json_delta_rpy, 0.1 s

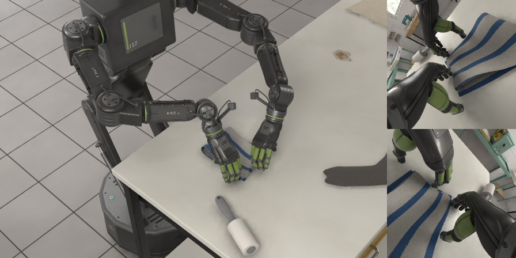R 589 -44 19, -9 -8 -99, 99 5 -10, 73, tips 15 3 124, 20 90 125, 4 91 125, -13 92 121, -27 91 109. L 635 90 19, 16 7 -98, -16 99 4, 81, tips 15 1 124, 21 -94 125, 4 -94 125, -12 -95 121, -28 -96 107. Camera 1570 -860 1421, -59 42 -69, 62 78 -6

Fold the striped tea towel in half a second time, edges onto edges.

{"right": {"position": {"x": 1.0, "y": 1.2, "z": -0.2}, "grip": 0.77, "index": {"index_x": 0.3, "index_y": 1.3, "index_z": 0.3}}, "left": {"grip": 0.85}}
